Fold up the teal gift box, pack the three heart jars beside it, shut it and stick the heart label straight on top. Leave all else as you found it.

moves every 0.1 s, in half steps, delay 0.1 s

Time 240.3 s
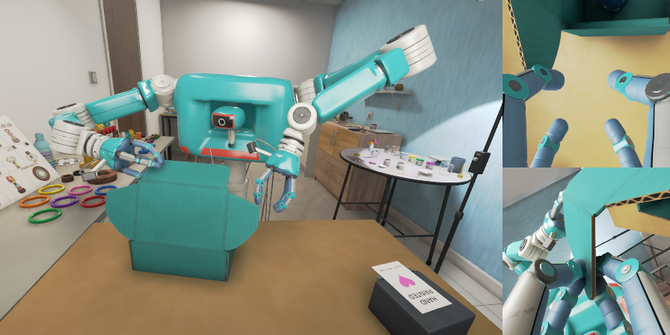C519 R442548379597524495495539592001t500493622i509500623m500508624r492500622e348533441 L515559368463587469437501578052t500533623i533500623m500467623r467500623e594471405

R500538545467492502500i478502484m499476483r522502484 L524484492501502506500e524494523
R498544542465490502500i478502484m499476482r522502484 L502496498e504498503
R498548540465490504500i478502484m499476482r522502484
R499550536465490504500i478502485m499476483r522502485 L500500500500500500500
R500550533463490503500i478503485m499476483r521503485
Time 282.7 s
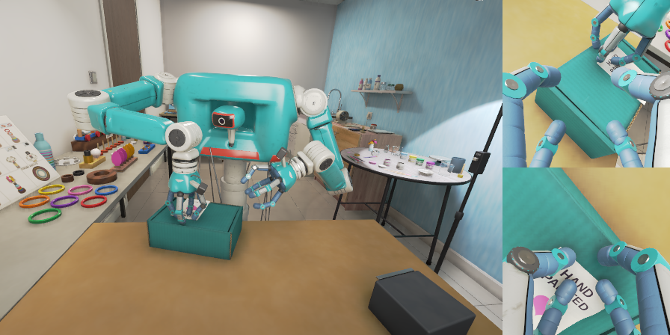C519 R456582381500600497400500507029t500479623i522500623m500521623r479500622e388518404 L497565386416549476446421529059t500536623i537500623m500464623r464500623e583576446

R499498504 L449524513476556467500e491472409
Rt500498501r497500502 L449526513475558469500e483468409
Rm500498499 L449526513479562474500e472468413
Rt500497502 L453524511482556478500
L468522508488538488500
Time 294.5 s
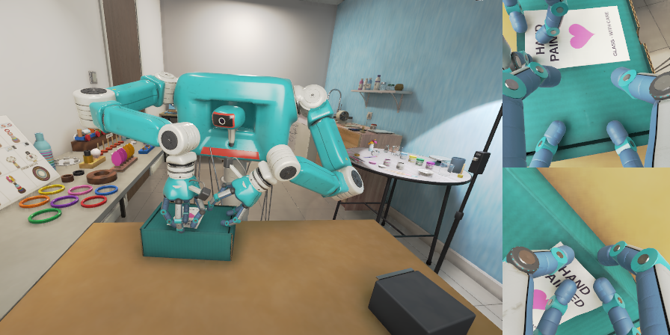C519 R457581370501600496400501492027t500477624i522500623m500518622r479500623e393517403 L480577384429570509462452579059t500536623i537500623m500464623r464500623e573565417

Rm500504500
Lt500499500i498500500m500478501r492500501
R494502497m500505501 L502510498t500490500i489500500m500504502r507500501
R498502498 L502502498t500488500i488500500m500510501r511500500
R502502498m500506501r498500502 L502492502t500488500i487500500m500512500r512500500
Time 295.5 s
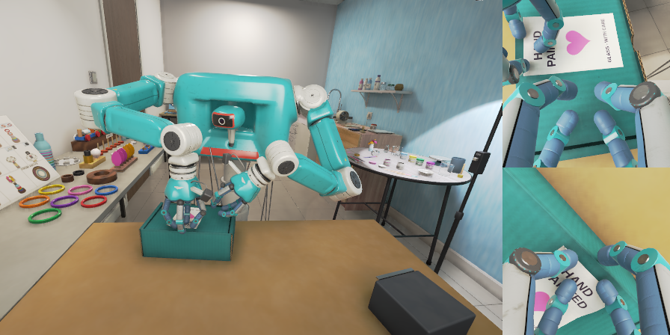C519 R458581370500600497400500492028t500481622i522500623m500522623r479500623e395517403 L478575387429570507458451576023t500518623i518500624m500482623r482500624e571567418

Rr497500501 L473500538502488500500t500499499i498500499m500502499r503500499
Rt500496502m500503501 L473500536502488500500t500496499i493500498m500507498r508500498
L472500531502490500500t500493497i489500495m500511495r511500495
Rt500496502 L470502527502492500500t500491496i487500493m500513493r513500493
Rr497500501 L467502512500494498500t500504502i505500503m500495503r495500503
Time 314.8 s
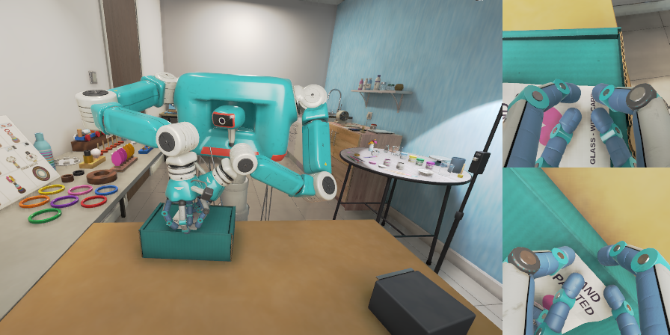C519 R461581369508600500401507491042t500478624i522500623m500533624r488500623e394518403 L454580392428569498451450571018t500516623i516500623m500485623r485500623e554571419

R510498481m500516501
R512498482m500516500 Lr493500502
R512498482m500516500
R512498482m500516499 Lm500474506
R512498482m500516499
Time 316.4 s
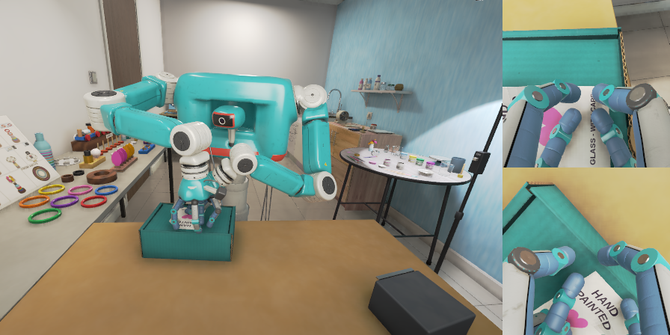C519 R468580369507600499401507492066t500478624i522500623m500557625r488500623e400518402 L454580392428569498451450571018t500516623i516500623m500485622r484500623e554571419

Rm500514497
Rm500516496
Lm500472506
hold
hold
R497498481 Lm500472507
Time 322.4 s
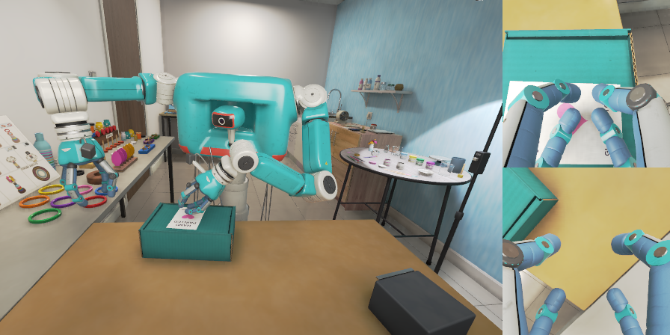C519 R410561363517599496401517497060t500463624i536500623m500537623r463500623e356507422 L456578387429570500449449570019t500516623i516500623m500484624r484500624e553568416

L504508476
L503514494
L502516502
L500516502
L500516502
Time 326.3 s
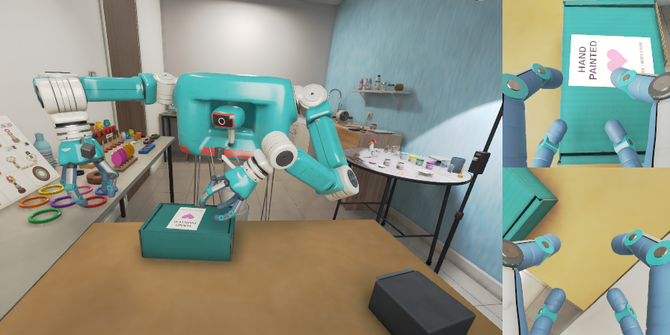C519 R410561363517599496401517497060t500463624i536500623m500537623r463500623e356507422 L481567375429570499449450570058t500536623i536500623m500464623r464500623e571562412

L601464505
L599464504
L599464504
L595466504
L562478504e537490521
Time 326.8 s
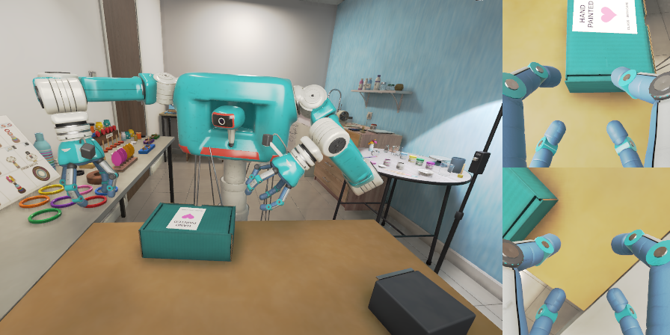C519 R410561363517599496401517497060t500463624i536500623m500537623r463500623e356507422 L508558375429570499449449570059t500536623i536500623m500463623r464500623e590557419

L522490502
hold
hold
L500498502
hold
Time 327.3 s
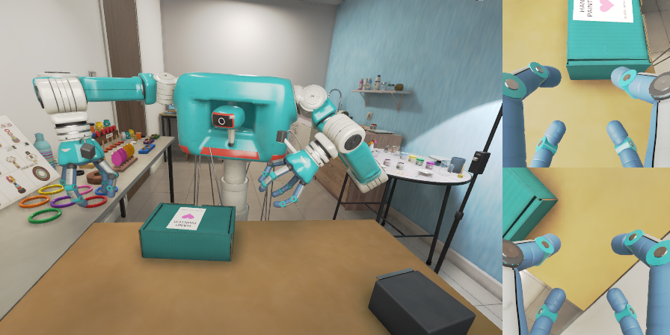C519 R410561363517599496401516497060t500463624i536500623m500537623r463500623e356507422 L511557375429570500449449570059t500536623i536500623m500463623r464500623e591557420

hold
hold
hold
hold
hold
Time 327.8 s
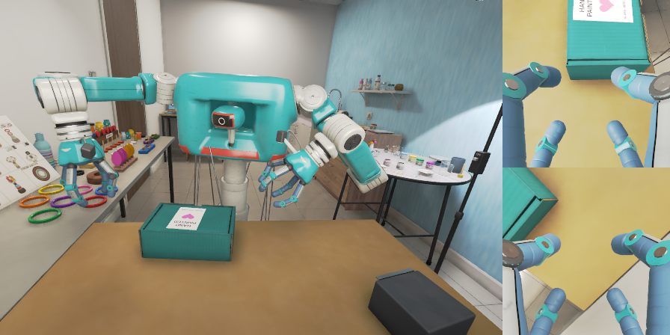C519 R410561363517599496401517497060t500463624i536500623m500537623r463500623e356507422 L511557375429571500449449570059t500536623i536500623m500463623r464500623e591557420

done
